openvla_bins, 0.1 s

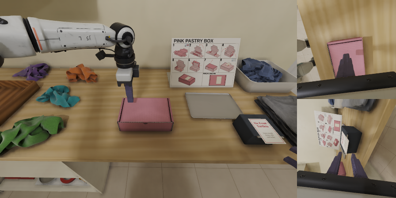R 474 186 399, -33 -37 87, -1 92 39, 34. L -79 1 539, 0 73 68, 1 -68 73, 0. Base. Camera 505, 0 -73 -69

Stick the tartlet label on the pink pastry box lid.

128 127 133 128 128 128 58 128 128 128 128 128 128 0 128 128 128
